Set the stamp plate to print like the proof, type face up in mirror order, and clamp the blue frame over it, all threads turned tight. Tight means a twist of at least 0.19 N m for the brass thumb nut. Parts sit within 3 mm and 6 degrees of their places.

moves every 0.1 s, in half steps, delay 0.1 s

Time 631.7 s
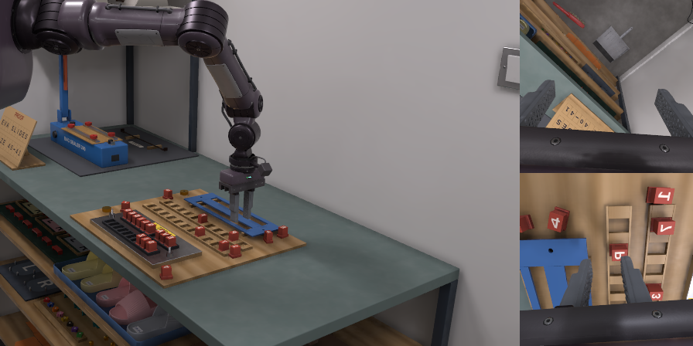C517 R499650631500600499427499432031e473531581 L276578704500600500401500513110e235490643

R600500535500498497500
R571504523500498497500
R543508513
R521514503
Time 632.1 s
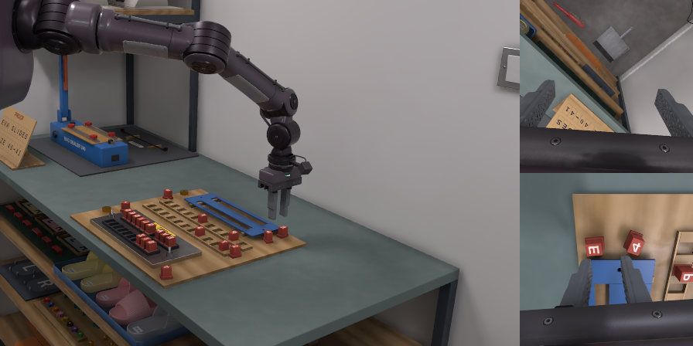C517 R520651639500600500428499430031e473541596 L276578704500600500401500513110e235490643

R504518499
R499512496
hold
R499498499
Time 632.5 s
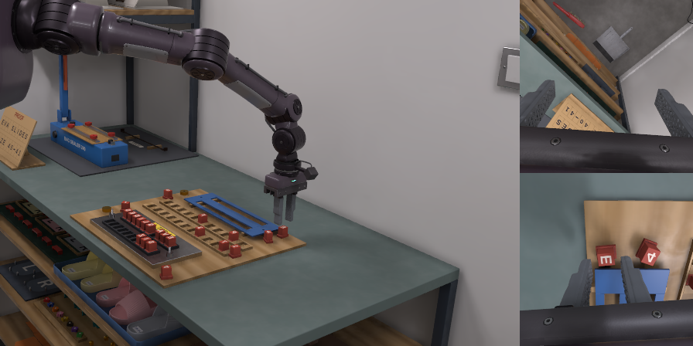C517 R523654639500600500429500430031e473545600 L276578704500600500401500513110e235490643

hold
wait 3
R496496498
hold
hold
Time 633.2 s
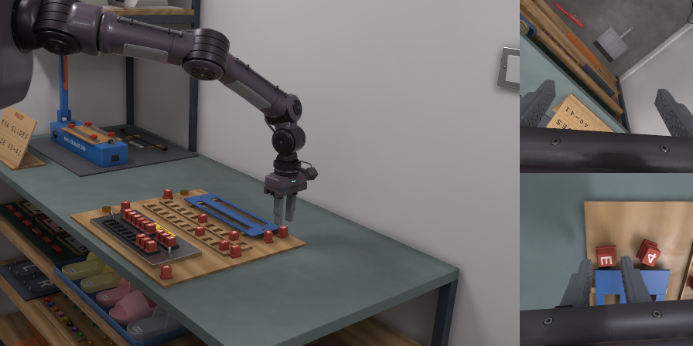C517 R523654639501600500428500430031e473544600 L276578704500600500401500513110e235490643

hold
R497512497500498500500
R499526496
R499526499e494514524
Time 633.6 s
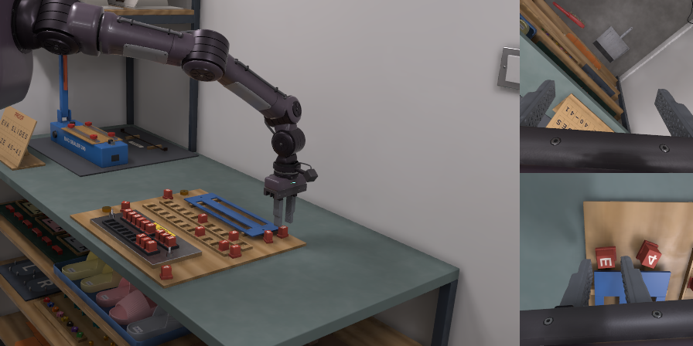C517 R523656639501600499429500429031e473545600 L276578704500600500401500513110e235490643

R499520499
R499510499
R496502496
hold
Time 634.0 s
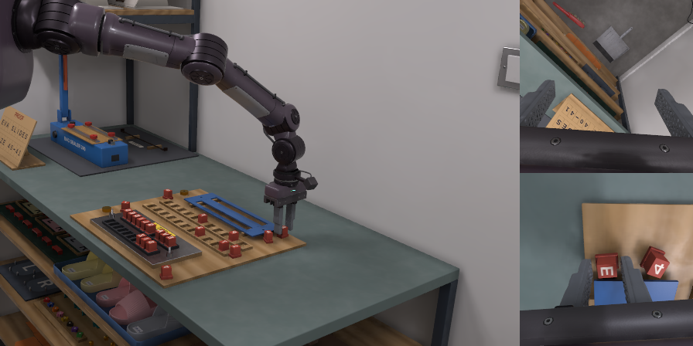C517 R523661639501600499429500430031e472548603 L276578704500600500401500513110e235490643

hold
R497498497500500500469
hold
hold
hold
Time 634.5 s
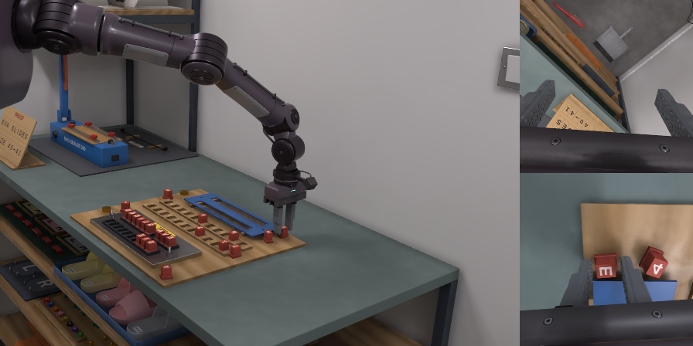C517 R523661639500600499429500430030e472547603 L276578704500600500401500513110e235490643

hold
hold
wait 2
R499470499
R496444498
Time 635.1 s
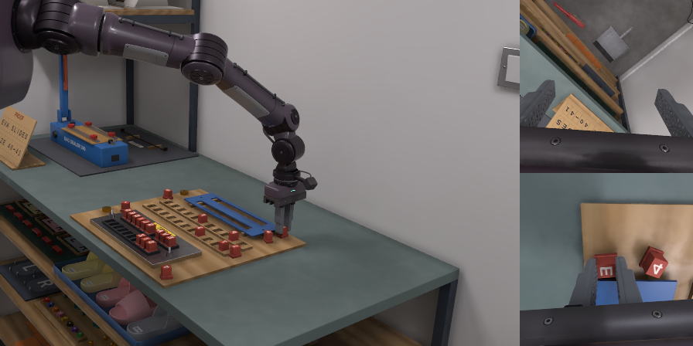C517 R523661639500600499429500430019e472547603 L276578704500600500401500513110e235490643

R481436493
R463444488
R432462477500502500500
R403478471501504501500
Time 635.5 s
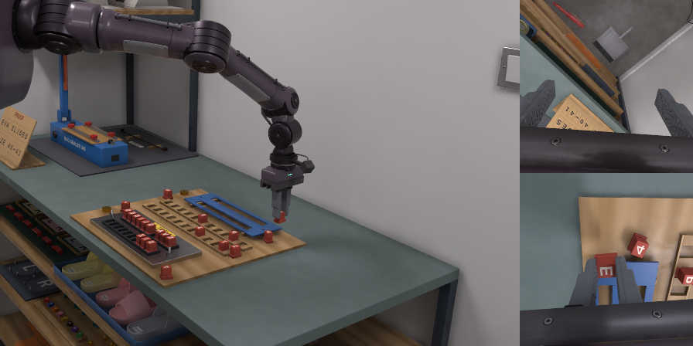C517 R520649638501600499429500430019e474539593 L276578704500600500401500513110e235490643

R382490463501504501500
R372496461501504501500
R366500461500504500500
R366500461499504501500
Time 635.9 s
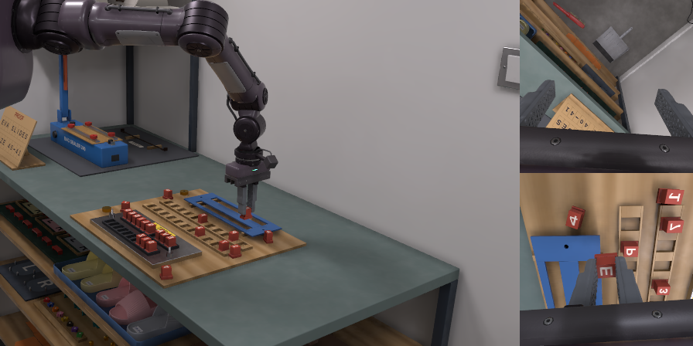C517 R496646631501600500427501432019e472528578 L276578704500600500401500513110e235490643

R366500461500504503500e488482462
R369498461
R369498461501502501500
R371500459500504500500
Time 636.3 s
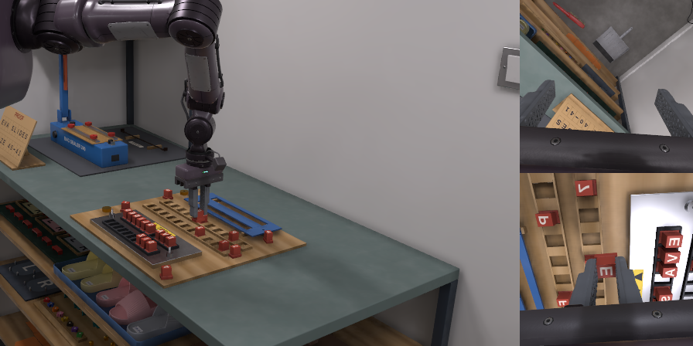C517 R466646622501600500425501434019e469523570 L276578704500600500401500513110e235490643

R379498463500504500500
R393500466499504501500
R422508475
R454516487
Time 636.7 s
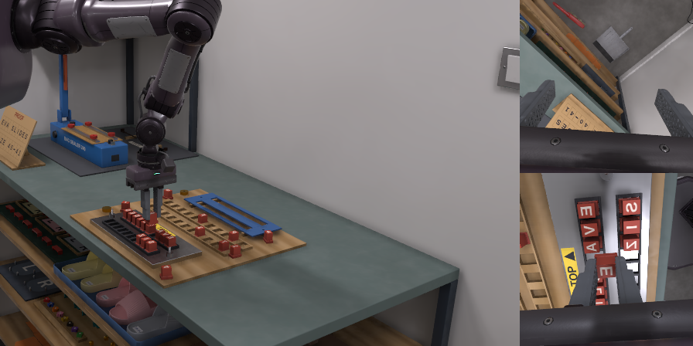C517 R440646614501600499423500436019e469522571 L276578704500600500401500513110e235490643

R479524492
R495530497
R500528497
R500522497
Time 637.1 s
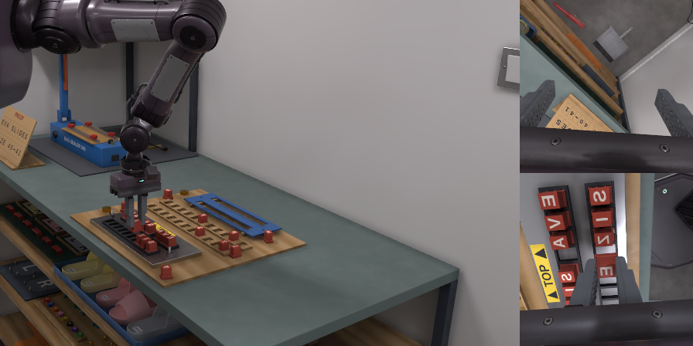C517 R434651613501600499423500437019e471527576 L276578704500600500401500513110e235490643

R500512497
R499504499
hold
hold
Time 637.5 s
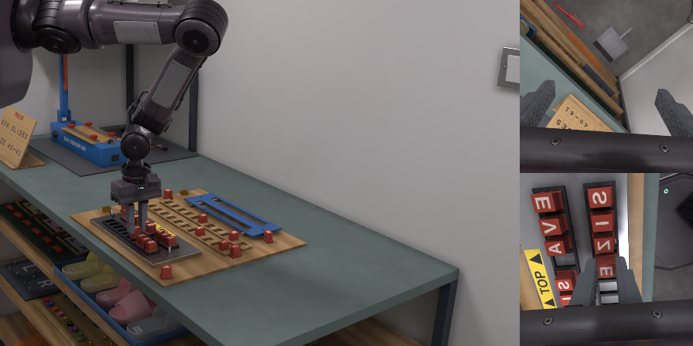C517 R434654613500600499423500437019e472529578 L276578704500600500401500513110e235490643

hold
hold
hold
R500500497
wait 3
R500502497500502500500
R501504499
R499506499
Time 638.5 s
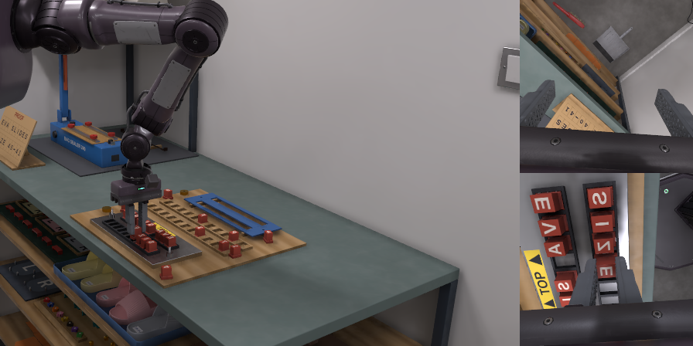C517 R434655613501600499422500437019e472529578 L276578704500600500401500513110e235490643

R499508499
R499510499
R499510499
hold
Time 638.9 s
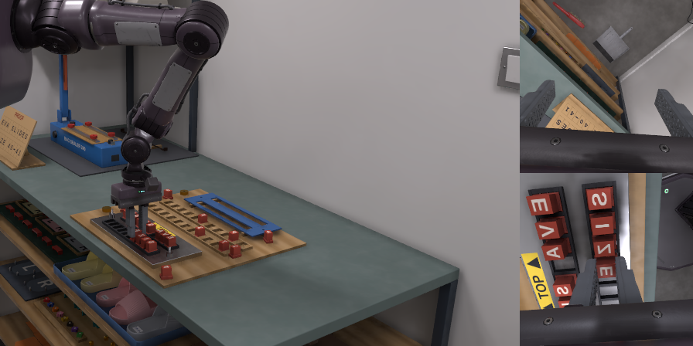C517 R434657613500600499422500437019e472530579 L276578704500600500401500513110e235490643

hold
hold
R499500499500500500512
hold
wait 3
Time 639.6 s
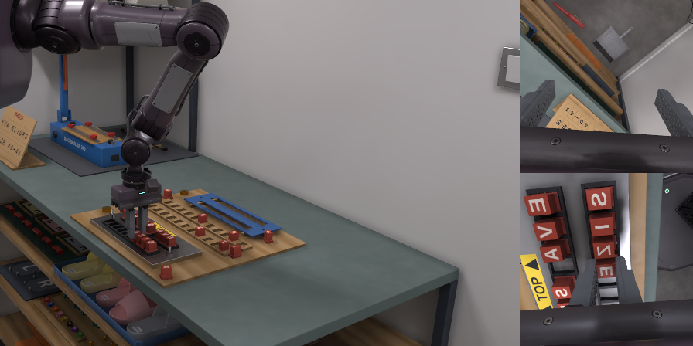C517 R434658613501600499422500437021e473531580 L276578704500600500401500513110e235490643

hold
hold
hold
R500476497
R503454497501498499500
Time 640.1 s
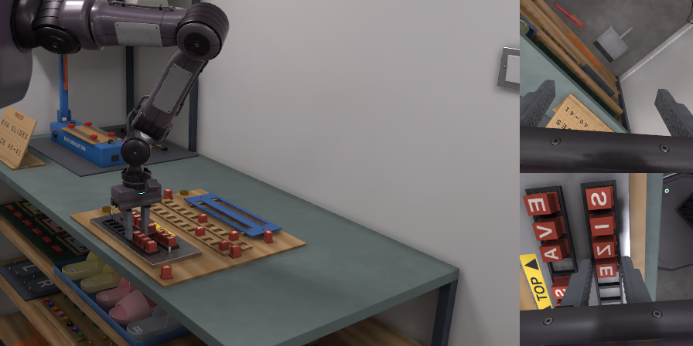C517 R434657613500600499422500437031e473531580 L276578704500600500401500513110e235490643

R515460502501490499500
R534476505500480500500e492484475
R569490514500466500500e492488475
R602498522500452500500e493490480
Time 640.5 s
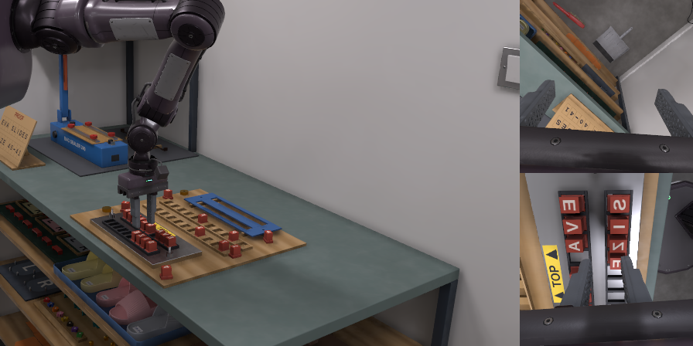C517 R440650614501600500430500429031e471525573 L276578704500600500401500513110e235490643

R622500526500446500500
R633500530500446500500
R636498530500446500500
R634498531500446500500
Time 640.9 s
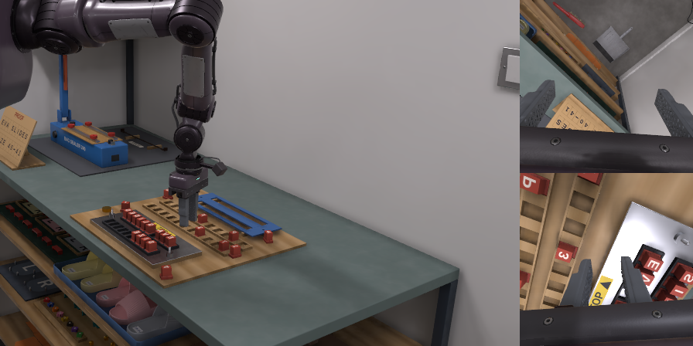C517 R468650620501600500464500407031e470523571 L276578704500600500401500513110e235490643

R634498528500444500500
R634498528500444500500
R626498528500446497500
R609500524500448497500
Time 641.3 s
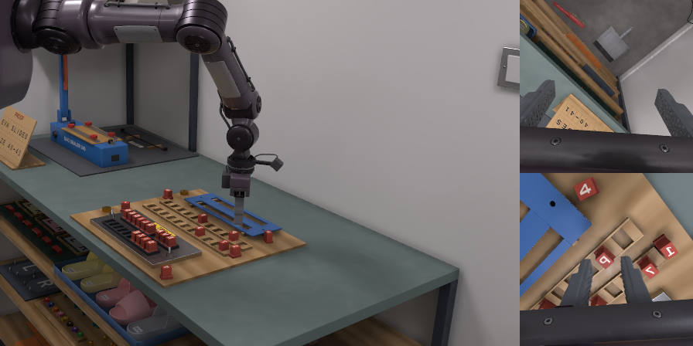C517 R498650627500600500505500400031e472527578 L276578704500600500401500513110e235490643

R577506515500460497500
R548510509501474499500
R523516501501486499500
R506518498
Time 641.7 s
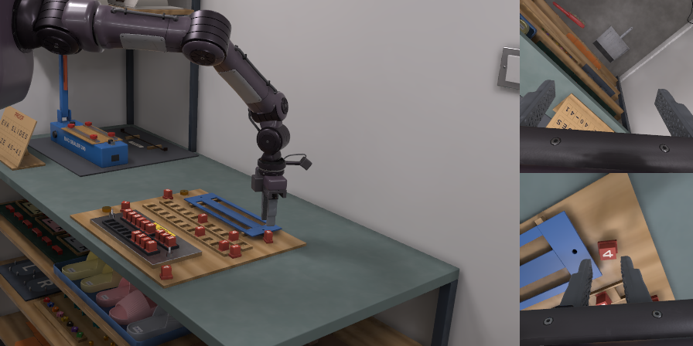C517 R514652631500600501532501405031e473534586 L276578704500600500401500513110e235490643

R497512497
hold
hold
hold
hold
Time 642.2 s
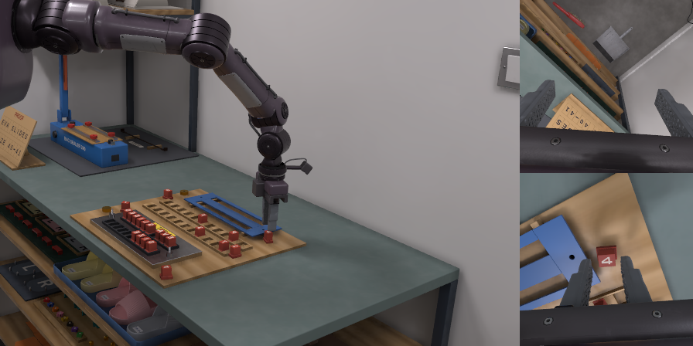C517 R514654630500600501532500405031e474536588 L276578704500600500401500513110e235490643

hold
R496496498
hold
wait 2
R499510499499500499500
